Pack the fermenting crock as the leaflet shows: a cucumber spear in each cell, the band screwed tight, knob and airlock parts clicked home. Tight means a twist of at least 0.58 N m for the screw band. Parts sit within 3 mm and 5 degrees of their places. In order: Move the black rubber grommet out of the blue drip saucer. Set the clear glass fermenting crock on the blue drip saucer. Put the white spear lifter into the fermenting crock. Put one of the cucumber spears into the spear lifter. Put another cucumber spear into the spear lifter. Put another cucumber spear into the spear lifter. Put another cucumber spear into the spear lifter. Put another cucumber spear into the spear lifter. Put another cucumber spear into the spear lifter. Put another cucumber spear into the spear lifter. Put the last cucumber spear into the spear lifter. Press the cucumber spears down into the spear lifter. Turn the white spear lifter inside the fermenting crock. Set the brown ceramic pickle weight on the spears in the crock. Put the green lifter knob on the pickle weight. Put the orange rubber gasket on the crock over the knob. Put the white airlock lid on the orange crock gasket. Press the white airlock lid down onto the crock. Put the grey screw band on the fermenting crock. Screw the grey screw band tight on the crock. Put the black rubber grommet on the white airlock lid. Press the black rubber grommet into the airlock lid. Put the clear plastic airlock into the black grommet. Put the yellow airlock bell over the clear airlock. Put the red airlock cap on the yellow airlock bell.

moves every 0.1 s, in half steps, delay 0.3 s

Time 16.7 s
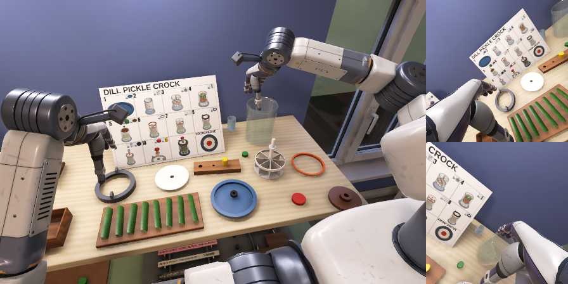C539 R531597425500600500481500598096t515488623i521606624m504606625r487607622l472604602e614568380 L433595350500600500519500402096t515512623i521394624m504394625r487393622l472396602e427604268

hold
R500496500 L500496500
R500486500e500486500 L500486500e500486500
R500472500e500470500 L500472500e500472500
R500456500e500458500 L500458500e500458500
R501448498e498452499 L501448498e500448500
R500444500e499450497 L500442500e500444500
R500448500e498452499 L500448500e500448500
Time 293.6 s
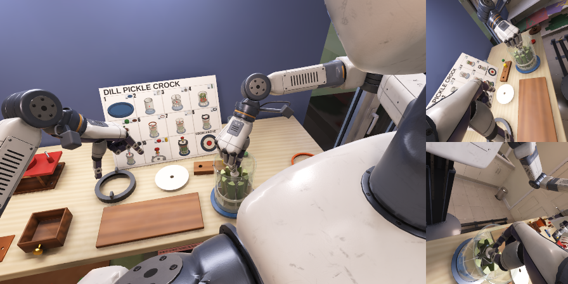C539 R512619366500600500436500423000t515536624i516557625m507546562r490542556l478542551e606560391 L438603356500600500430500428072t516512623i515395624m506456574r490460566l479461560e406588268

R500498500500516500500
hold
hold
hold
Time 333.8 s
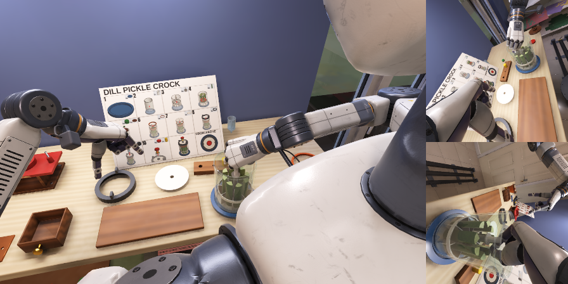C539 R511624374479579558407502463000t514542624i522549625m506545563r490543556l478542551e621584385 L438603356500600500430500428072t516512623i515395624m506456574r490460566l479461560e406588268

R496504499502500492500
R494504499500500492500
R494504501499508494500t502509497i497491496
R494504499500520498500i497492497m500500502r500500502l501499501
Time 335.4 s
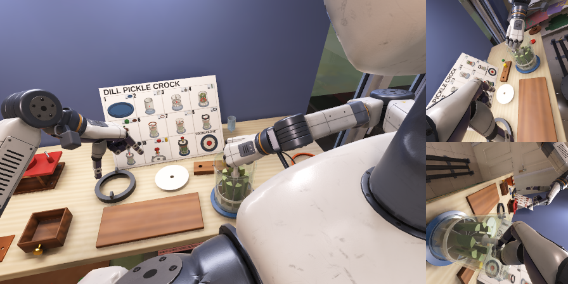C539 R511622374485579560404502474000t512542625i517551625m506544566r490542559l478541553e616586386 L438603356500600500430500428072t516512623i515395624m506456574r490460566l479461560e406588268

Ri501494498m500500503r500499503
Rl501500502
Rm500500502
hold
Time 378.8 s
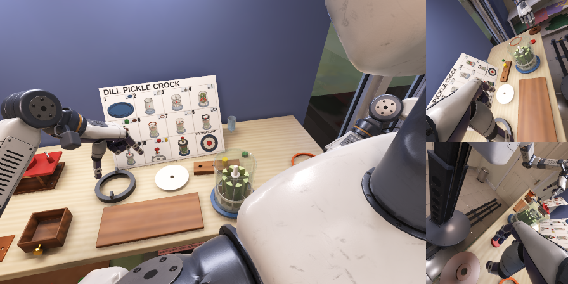C539 R589632365500600500410500457046t515516625i523577625m506577625r490540566l479539560e672563334 L438603356500600501430501428072t516512623i515395624m506456574r490460566l479461560e406588268

R506524501
R500510500
hold
hold
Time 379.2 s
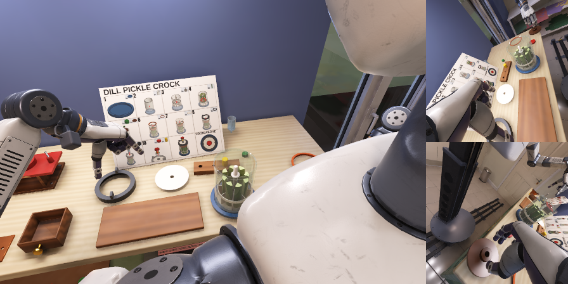C539 R600641364499600499410499456046t515516625i523577625m506577625r490540566l479539560e674560327 L438603356500600501430500428072t516512623i515395624m506456574r490460566l479461560e406588268

hold
hold
hold
hold
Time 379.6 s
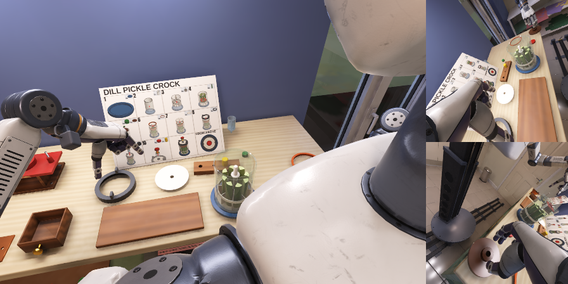C539 R600642364500600499410500456046t515516625i523577625m506577625r490540566l479539560e674560328 L438603356500600500430500428072t516512623i515395624m506456574r490460566l479461560e406588268

hold
R500508500
R502518500502500500500
R502534500
R502540500
R500538500
R500528500
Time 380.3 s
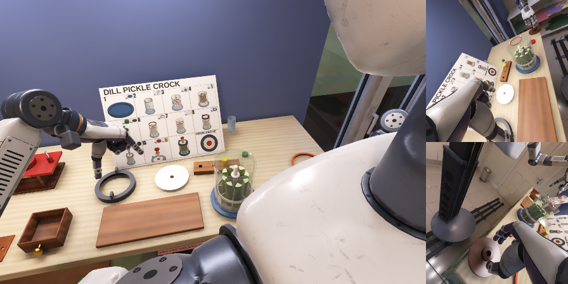C539 R600643364500600500410500456046t515516625i523577625m506577625r490540566l479539560e674560328 L438603356500600500430500428072t516512623i515395624m506456574r490460566l479461560e406588268

R500516498
hold
hold
hold
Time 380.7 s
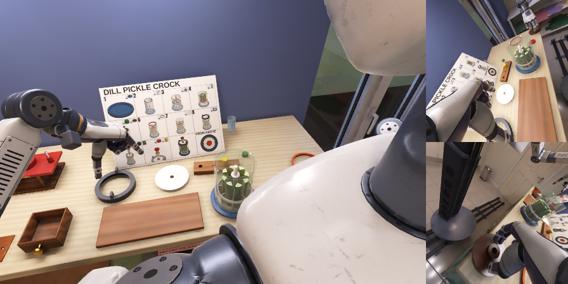C539 R600650365500600500410500456046t515516625i523577625m506577625r490540566l479539560e673562332 L438603356500600500430500428072t516512623i515395624m506456574r490460566l479461560e406588268

hold
R502504500
R502494500i501501500
R502482500t500501500m500501500
R500462500500490500500
R500448498500478500500
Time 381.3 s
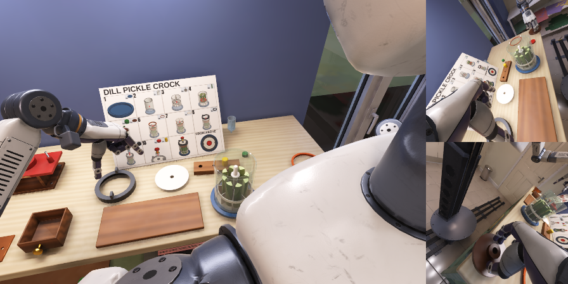C539 R600651364500600500410500456046t515516625i523577625m506577625r490540566l479539560e673562332 L438603356500600500430500428072t516512623i515395624m506456574r490460566l479461560e406588268

R500452500500466500500
R502468500498462500500i499499500m500499500
R500494502498472500500
R500512500
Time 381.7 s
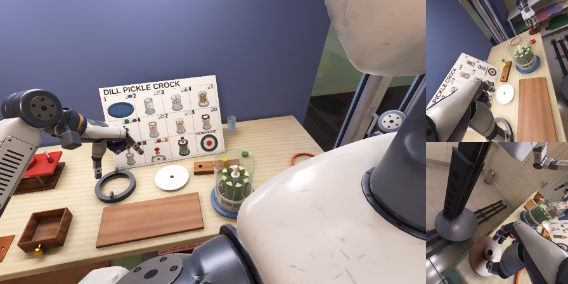C539 R601643364500600501415500448046t515517625i524578625m506578625r490540566l479539560e673561330 L438603356500600500430500428072t516512623i515395624m506456574r490460566l479461560e406588268

R500514500500496500500
hold
hold
hold
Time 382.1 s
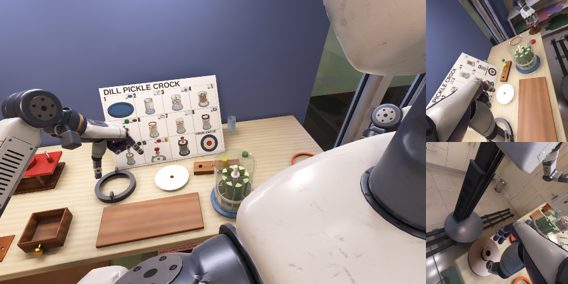C539 R601642364500600500424500435045t515517625i523577625m506577625r490540566l479539560e672562333 L438603356500600500430500428072t516512623i515395624m506456574r490460566l479461560e406588268

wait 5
R500508500
R500518500
R500532500
R500540500
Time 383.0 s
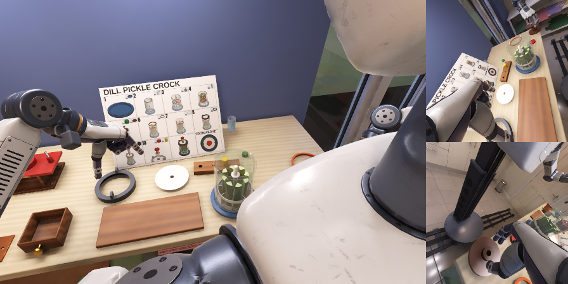C539 R601642364500600500424500435045t515517625i523577625m506577625r490540566l479539560e672563334 L438603356500600500430500428072t516512623i515395624m506456574r490460566l479461560e406588268

R500536500
R500528500
hold
R500506500
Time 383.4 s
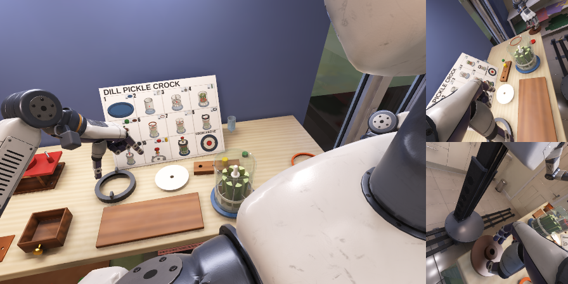C539 R601648364500600500424500435045t515517625i523577625m506577625r490540566l479539560e671564336 L438603356500600500430500428072t516512623i515395624m506456574r490460566l479461560e406588268

R500506500500500500500
Rm500501500
Ri501501500
hold
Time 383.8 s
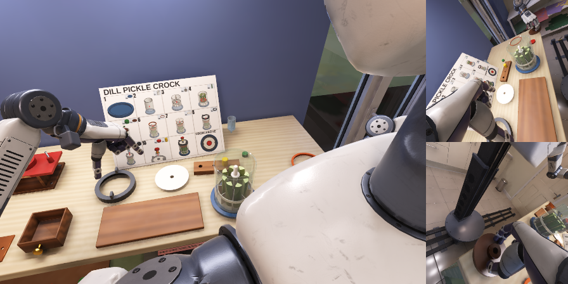C539 R601651364500600500424500435045t515516624i523577625m506577625r490540566l479539560e671564337 L438603355500600501430500428072t516512623i515395624m506456574r490460566l479461560e406588268

hold
R500500500
R500486500
R500470500500510500500
R500456500500534500500e515482454
R500456500500558500500e519478432
R500466500500574500500
R500476500500580500500
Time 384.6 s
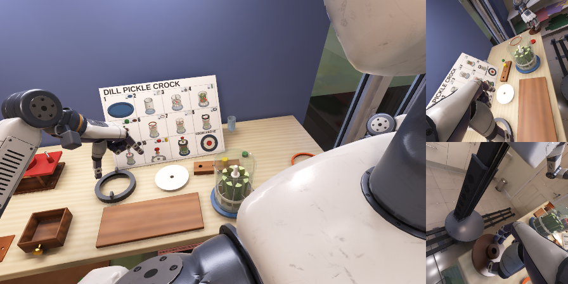C539 R601648364500600500423500436046t515517624i524577625m506578625r490540566l479539560e672563336 L438603356500600500430500428072t516512623i515395624m506456574r490460566l479461560e406588268

R500484500500576500500
R500494500501560502500
R500510500501538502500
R500516500500518500500
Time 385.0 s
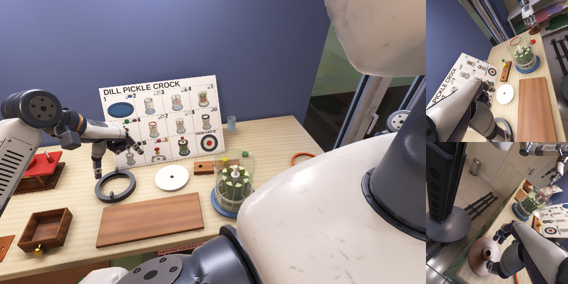C539 R601641364501600500403501477046t515517624i524577625m506578625r490540566l479539560e675558322 L438603356500600501430500428072t516512623i515395624m506456574r490460566l479461560e406588268

R500512500500506500500
hold
hold
hold
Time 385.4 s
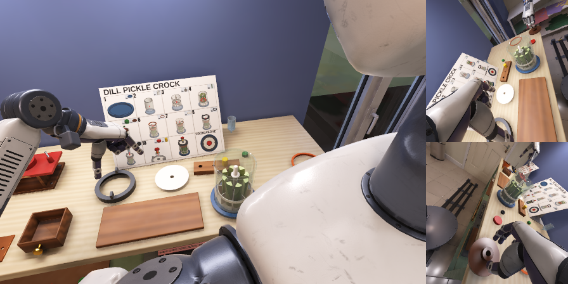C539 R601642364500600500400500507046t515517624i524577625m506578625r490540566l479539560e675554316 L438603356500600501430500428072t516512623i515395624m506456574r490460566l479461560e406588268

hold
hold
hold
hold
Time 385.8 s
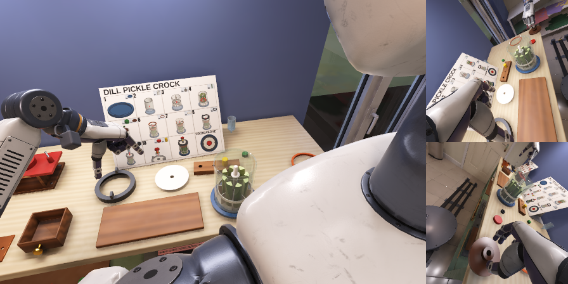C539 R601642364500600500400500507046t515517624i524577625m506578625r490540566l479539560e675554316 L438603356500600500430500428072t516512623i515395624m506456574r490460566l479461560e406588268

R500510500
R498520500
R498532501
R500538502
R502536500
R500526498
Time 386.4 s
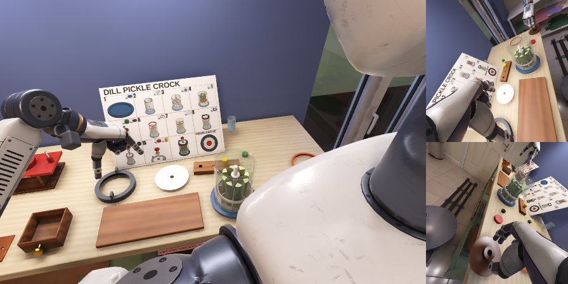C539 R600645364500600500400500507046t515517624i524577625m506578625r490540566l479539560e675555318 L438603356500600501430500428072t516512623i515395624m506456574r490460566l479461560e406588268

R500514500
hold
Ri499500500
hold
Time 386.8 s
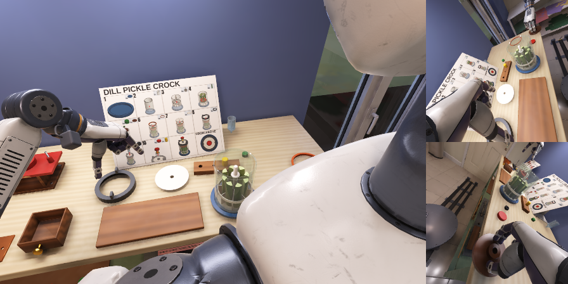C539 R600651364500600500400500507046t515517624i524577625m506578625r490540566l479539560e675556321 L438603356500600500430500428072t516512623i515395624m506456574r490460566l479461560e406588268

hold
Rt500499500
R500504500
R500496500
R502484500
R500462500500490500500t500501500
R500446500500478500500
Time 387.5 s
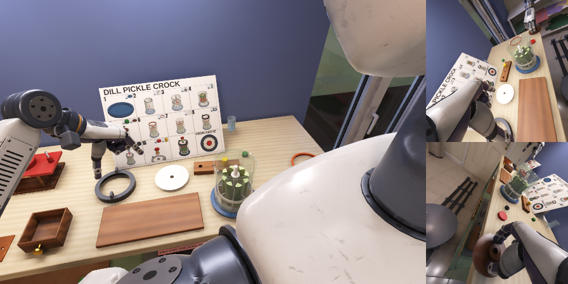C539 R600651364500600500400500507046t515516624i523577625m506577625r490540566l479539560e675556321 L438603356500600501430500428072t516512623i515395624m506456574r490460566l479461560e406588268

R500450500500466500500
R500468502500462500500
R500494502500472500500
R500512502500486500500
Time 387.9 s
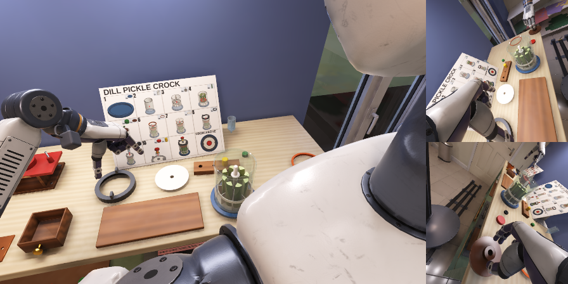C539 R600643364500600500400500498046t515516624i523577625m506578625r490540566l479539560e675555319 L438603356500600501430500428072t516512623i515395624m506456574r490460566l479461560e406588268

R502514500
hold
hold
hold
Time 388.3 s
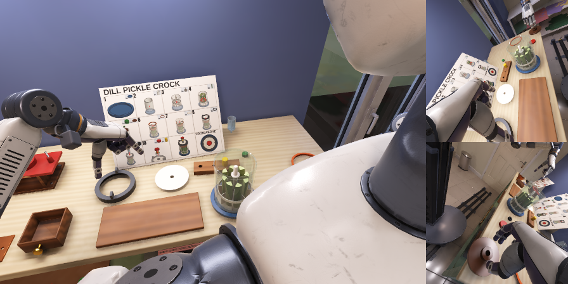C539 R600642365500600500402500481046t515517624i523577625m506578625r490540566l479539560e675557321 L438603356500600500430500428072t516512623i515395624m506456574r490460566l479461560e406588268

hold
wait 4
R498510500
R498520500
R500532500
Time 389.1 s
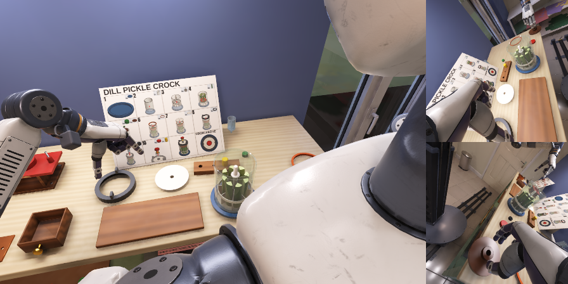C539 R601642365500600500402500482046t515517624i523577625m506578625r490540566l479539560e675557321 L438603356500600500430500428072t516512623i515395624m506456574r490460566l479461560e406588268

R500538500
R500536500
R500528498
hold
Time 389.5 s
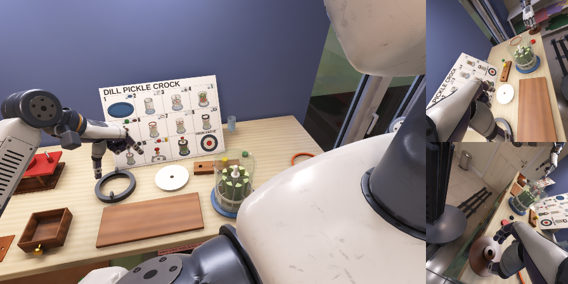C539 R600646365500600500402500481046t515517624i523577625m506578625r490540566l479539560e675558323 L438603356500600500430500428072t516512623i515395624m506456574r490460566l479461560e406588268

R500506500
Ri501500500
hold
hold
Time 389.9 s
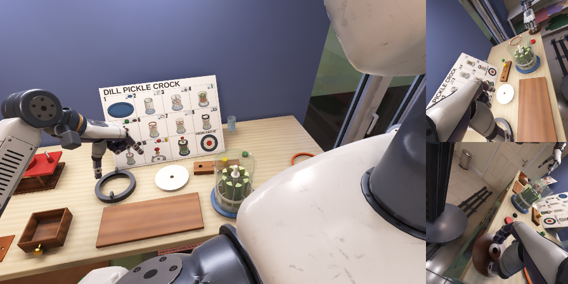C539 R600651364500600501402500481046t515516624i523577625m506577625r490540566l479539560e674559326 L438603356500600501430500428072t516512623i515395624m506456574r490460566l479461560e406588268

hold
Ri500501501
hold
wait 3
Ri501502500
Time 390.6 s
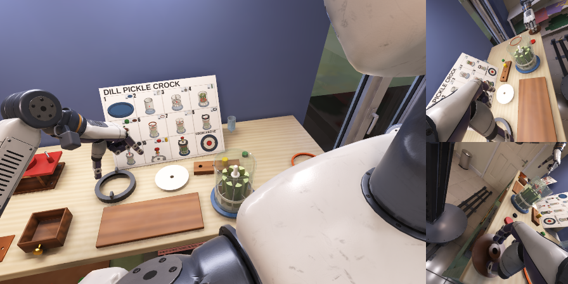C539 R600651365500600501402500482046t515516624i524576626m506577625r490540566l479539560e674559326 L438603356500600501430500428072t516512623i515395624m506456574r490460566l479461560e406588268

hold
Ri501503500
hold
Ri500503500
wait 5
Ri500502501m501499501
hold
R502506499498500500500
hold
Rt500505500i500496500m500494500
R500506500i500494500
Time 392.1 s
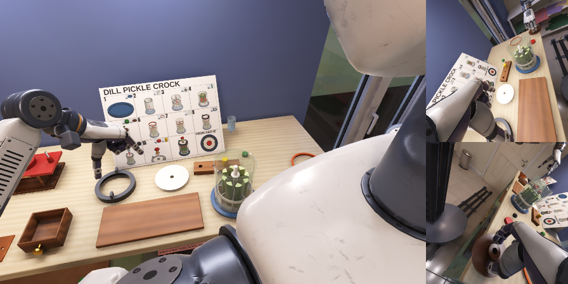C539 R600651365500600501402500481045t515517624i524577626m507577625r490540566l479539560e674559326 L438603356500600501430500428072t516512623i515395624m506456574r490460566l479461560e406588268

R502504500
Rt500505500i500493500m500494500
Rt500504500i500493500m500495500
Rt500504500i500493499m500494500
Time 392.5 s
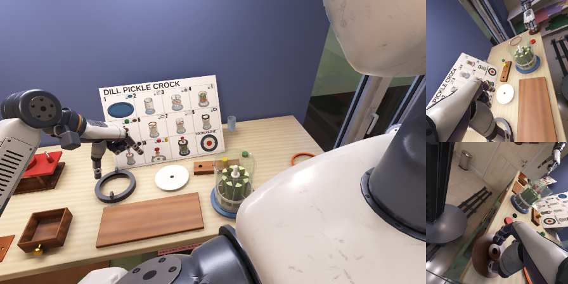C539 R600650364500600500402500481039t515520624i524575626m507572625r490540566l479539560e674559326 L438603356500600501430500428072t516512623i515395624m506456574r490460566l479461560e406588268

R502504500t500499500i500492499m500494500
Ri500492500m500494500
Ri500495500m500499500
Rt500502500i500499500m500499500
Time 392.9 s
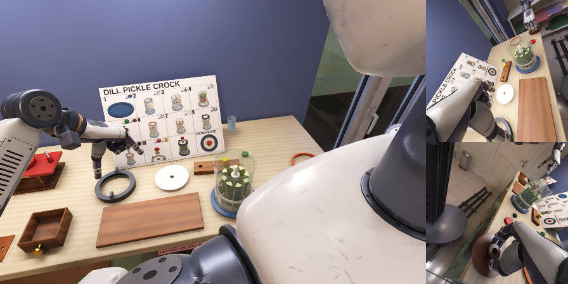C539 R600650365500600500402500482029t515523625i524567625m507566626r490540566l479539560e674559326 L438603356500600501430500428072t516512623i515395624m506456574r490460566l479461560e406588268

Rt501513498i499496499m499495498r500500499l500500499
Rt502523495i498490497m499490496r500500497l500500497
Rt503530491i498485495m499485494l501500497
Rt503528491r500500497
Rt503529490i497483494m499484493r500500497l501501497
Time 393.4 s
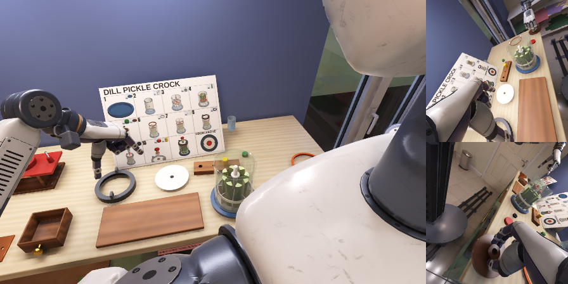C539 R600650364500600500402500481027t515522625i524565626m507564626r490540566l479539560e674559326 L438603356500600501430500428072t516512623i515395624m506456574r490460566l479461560e406588268

hold
Rr500500497
Rr500501497l500500498
hold
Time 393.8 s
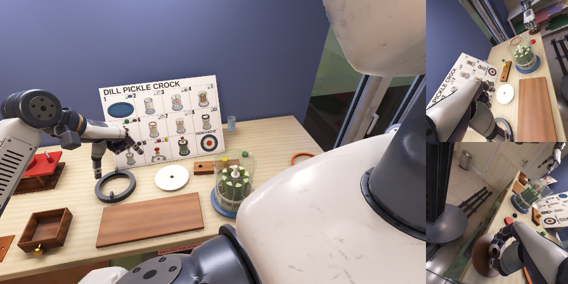C539 R600651365500600500402500481024t515524624i524564625m506563625r490540562l479539555e674559326 L438603356500600500430500428072t516512623i515395624m506456574r490460566l479461560e406588268

Rr500501497l500500498
hold
hold
Rr499501499l500501499
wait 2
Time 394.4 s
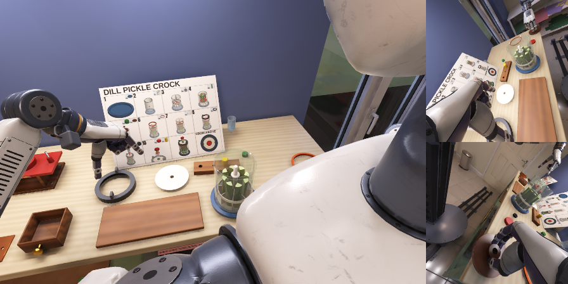C539 R600651364500600500402500481024t514524624i523564625m505562625r490541557l479540552e674559326 L438603356500600501430500428072t516512623i515395624m506456574r490460566l479461560e406588268

Rt503529490r500502499l500501499
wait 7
R501500502
R501498502
R501494502
R502490500
R500486498
R499484498t502529490
R498484500
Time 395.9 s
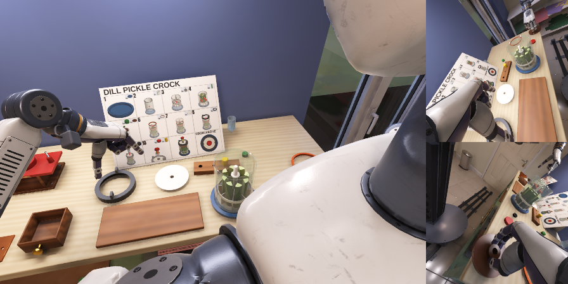C539 R600650365500600500402500481024t514524624i523564625m505562625r490543556l478542551e674559326 L438603356500600500430500428072t516512623i515395624m506456574r490460566l479461560e406588268

R500488500
hold
hold
hold
